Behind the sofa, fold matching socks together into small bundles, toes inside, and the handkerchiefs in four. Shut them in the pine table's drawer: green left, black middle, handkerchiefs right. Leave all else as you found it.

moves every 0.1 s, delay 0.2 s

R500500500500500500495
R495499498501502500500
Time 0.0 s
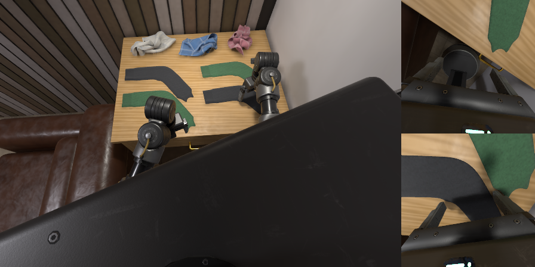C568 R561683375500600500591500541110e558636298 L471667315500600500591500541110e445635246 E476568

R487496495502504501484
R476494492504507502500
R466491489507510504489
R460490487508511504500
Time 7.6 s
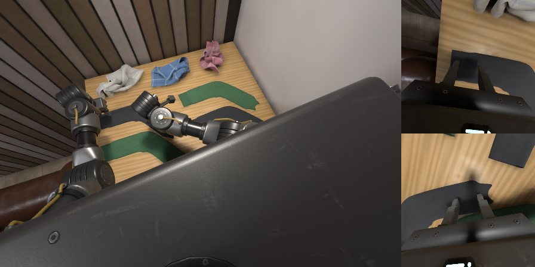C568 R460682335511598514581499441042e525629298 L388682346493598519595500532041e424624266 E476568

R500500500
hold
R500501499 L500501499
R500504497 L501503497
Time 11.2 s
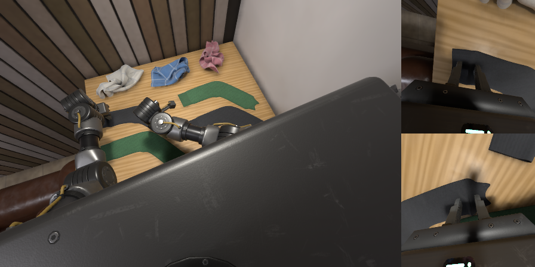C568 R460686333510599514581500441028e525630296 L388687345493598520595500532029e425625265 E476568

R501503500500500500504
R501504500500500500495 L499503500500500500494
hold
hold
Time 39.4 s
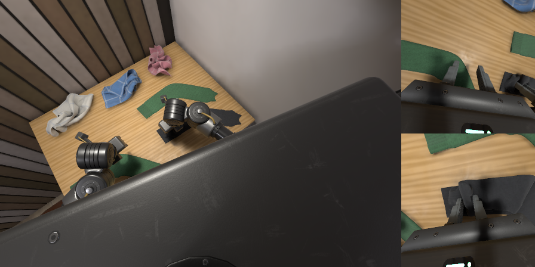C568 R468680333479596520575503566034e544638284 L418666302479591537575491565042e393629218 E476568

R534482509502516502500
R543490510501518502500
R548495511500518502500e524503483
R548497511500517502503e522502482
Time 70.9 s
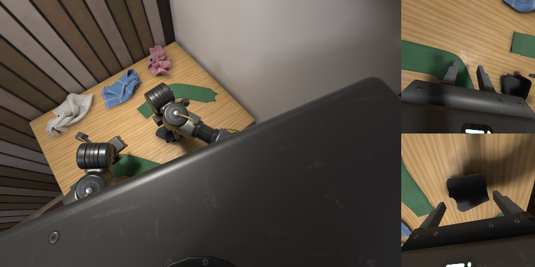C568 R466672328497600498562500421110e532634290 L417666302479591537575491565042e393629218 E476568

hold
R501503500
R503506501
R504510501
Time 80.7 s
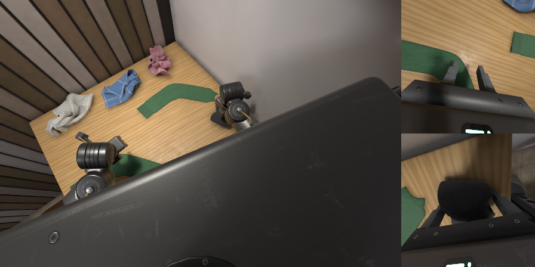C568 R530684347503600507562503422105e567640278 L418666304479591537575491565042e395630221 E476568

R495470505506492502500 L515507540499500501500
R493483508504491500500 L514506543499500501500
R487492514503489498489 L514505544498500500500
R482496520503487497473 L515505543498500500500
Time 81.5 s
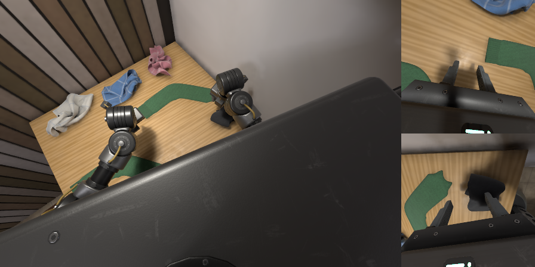C568 R519670358500598519583511445062e563638288 L430672338478592532575495566042e420632249 E476568

R478507532498483496500 L509507536497499501500
R479510531498484496491 L507507533
R481518529498485496500 L506512529498500500500
R484525525498487496500 L505517524498500500500
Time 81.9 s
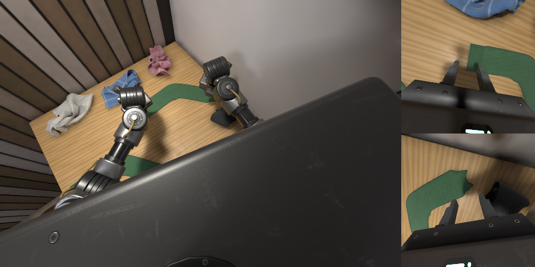C568 R511672370501598517593505463042e551635299 L433674351477593528575498567042e431627263 E476568

R491526516498492497500 L503521514
R497523506 L501521505
R500514500 L499514499
hold
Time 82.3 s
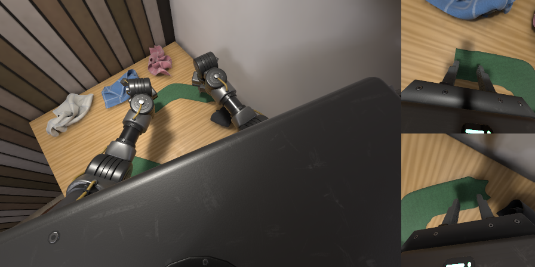C568 R506681378504599514598499478040e545632304 L435682359477594525575500567042e438622270 E476568

hold
hold
hold
hold
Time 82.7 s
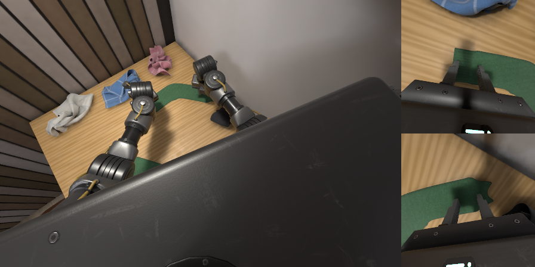C568 R506684378504599515598500478040e545632304 L435684359477594526574500567042e439623270 E476568

R500501499 L500501500
R500502499 L500502500
R500503500 L500503501
R500504501 L499503501
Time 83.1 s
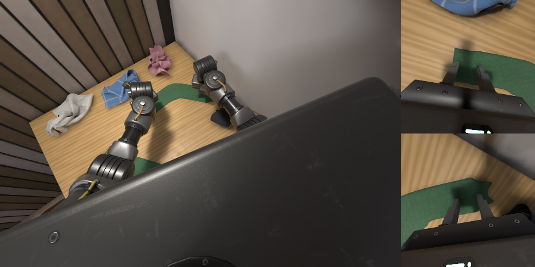C568 R506684378504599515597500478040e545632304 L435684359477594526574500567042e439623270 E476568

R500503501 L499503501
R500503500 L499502501
R500502500 L499502500
R500502500500500500492 L499502500500500500490
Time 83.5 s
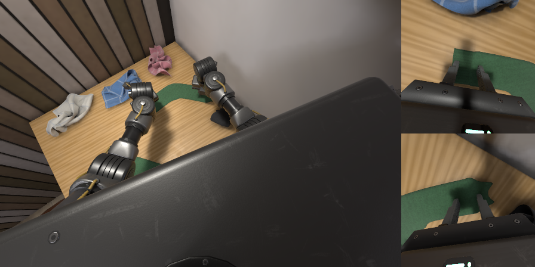C568 R506686378504599515597500478040e545632304 L435686359477594526574500567042e439622270 E476568

R500502501 L499503500
R500502501 L499503501
R501503500
R501504500
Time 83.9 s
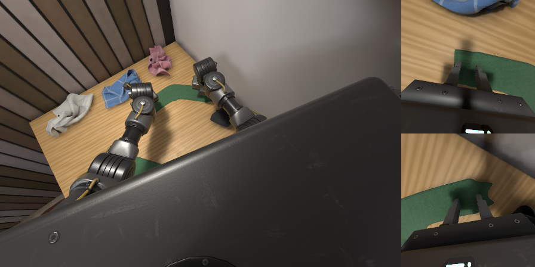C568 R506686379504599515597500478032e544632304 L434686360477594526575500567032e439622271 E476568

hold
R501503500500500500490 L499503501500500500490
R501503500500500500490 L499503501500500500490
hold
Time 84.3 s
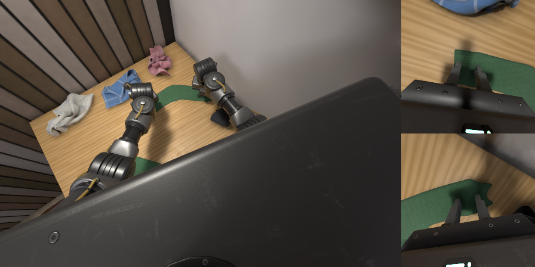C568 R506687379503599515597500478022e544632304 L434686360477594526575500567030e439622271 E476568

R500504500
R500504500500500500490 L499503500499500500490
R501504500500500500490 L499503500499500500490
R501504500500500500497 L499504500500500500503
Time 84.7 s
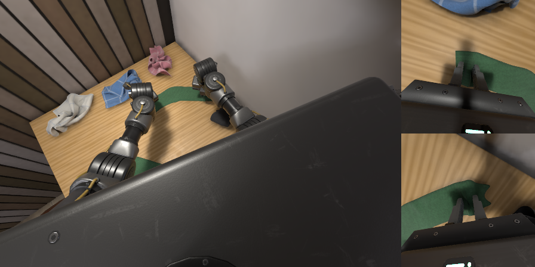C568 R506687379503599515598500478022e544632304 L434686360477594526575500567015e439622272 E476568

hold
R501503500499500499492 L499503500500499501493
R501503501499500499492
R501504501500500500497 L499504500499500500500
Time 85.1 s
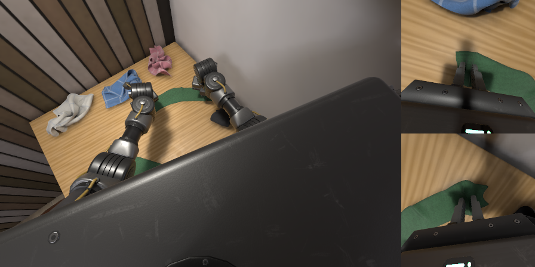C568 R506687379503599516598501478015e544632304 L434686361477594526575499567016e439622272 E476568

R501504500500500500500
R501503500500500500495
hold
hold
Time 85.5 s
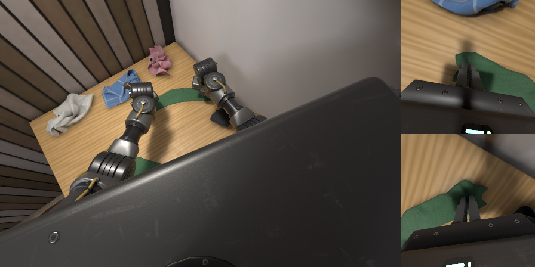C568 R506687379503599515598501478007e544632304 L434686361477594526575500567007e439622272 E476568

R501504500 L499503499
hold
L499504500
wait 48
R499495500501501501500 L500494499501500500500
R497484499503502503500 L501484499503501500500
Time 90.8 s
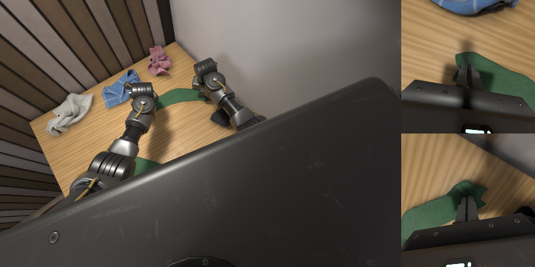C568 R506687379503599516598501478002e545632304 L434686361477594526574500567007e440622272 E476568

R494472496506503506500 L502473498505502500495
R491465492508504508500 L504466496507503499500
R487463487508506510500 L503464492507504500500
R485466483507507510500 L500466490506506501500
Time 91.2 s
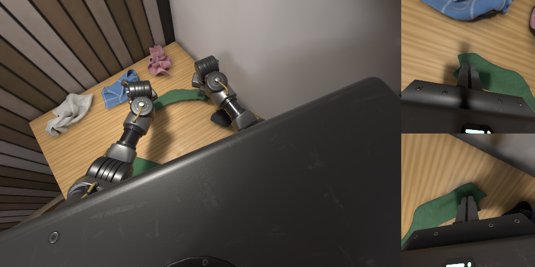C568 R504677377496597523596510475002e547634299 L435677359478592532576495565003e436625266 E476568

R484471478506507509500 L494472487504507502500
R485475474504507509500 L488475484503508502500
R485478469503507509500 L485478481502508503500
R484481467502507508500 L484482479502509503500
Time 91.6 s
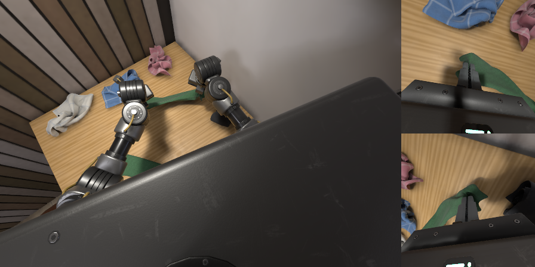C568 R498664368486594532591525467002e551637293 L433664354480589540582493557003e427628259 E476568

R484486464500507507500 L483486479502509503500
R484489464499507506500 L482489480501508502500
R484493464498506505500 L483492481500507502500
R483495464497505504500 L483495482500507502500
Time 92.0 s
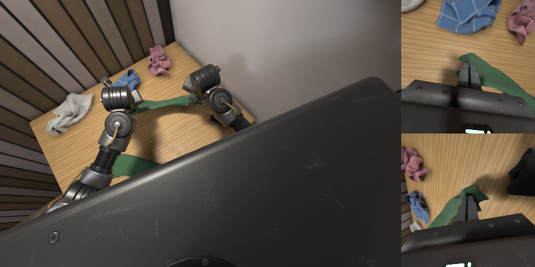C568 R491658355480592535584534458002e558638291 L427658346482587545588495547003e419631251 E476568

R482496463497505504500 L485496483500507502500
R483496463497505504500 L484497483500507501500
R483497463497505503500 L485497484500506501500
R483498463496505502500 L486498485501506502500
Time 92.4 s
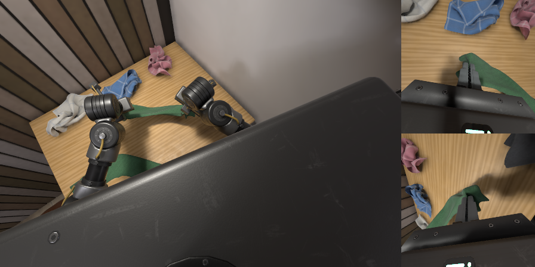C568 R485656340478592534579537451002e562637294 L420656339484587547593497538003e420635242 E476568

R483499462496504502500 L485498486501506502500
R483498464496503502500 L486499487500505501500
R487499470497502501500 L489500490500503501500
R490499477498502500500 L491500493500503502500
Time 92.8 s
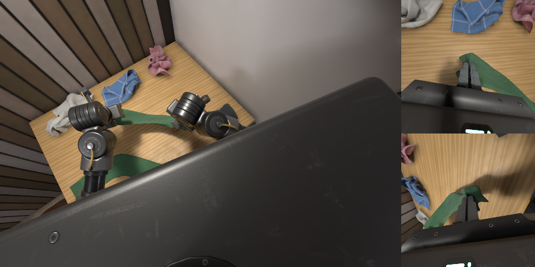C568 R478655325477592531575537445002e560636297 L414655333487586549595498530003e425637235 E476568

R495500488 L495500496
R498500496
hold
hold
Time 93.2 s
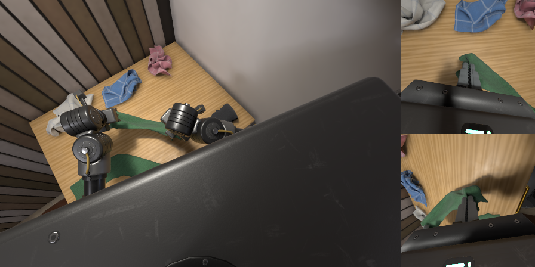C568 R475655318478593529574536443002e558635298 L412655331487586549596499528003e427638233 E476568

L500500500
hold
B500500502
B500500512
B500500528
R499500499 L499500499 B500500544
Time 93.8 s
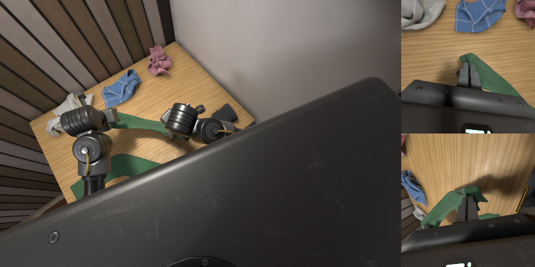C568 R475655318478593529574536443002e557636298 L412655331487586549596499528003e426638233 E476568

R498500499 L498500499 B500500556
B500500564
L499500499 B500500567
B500500564
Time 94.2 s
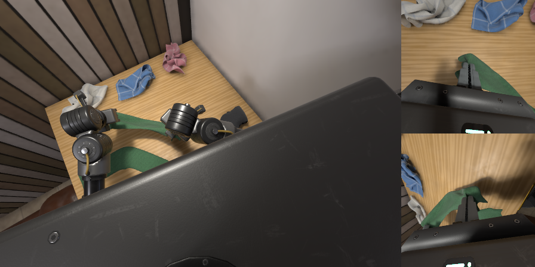C568 R475655318478593529574536443002e556635299 L411655331487586549596499528003e427638231 E476568

B500500558
B500500545
B500500531
L501500501 B500500514
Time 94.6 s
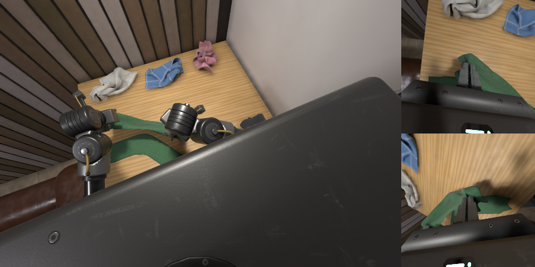C568 R475655318478593529574536443002e557635299 L411655330487586549596499527003e428638232 E476568

L502499502
L502499501
hold
R500500500
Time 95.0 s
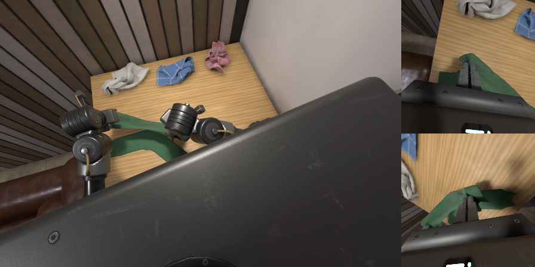C568 R475655318478593529574536443002e558635298 L412655331487586549596500527003e427638234 E476568

hold
L500500500
hold
hold
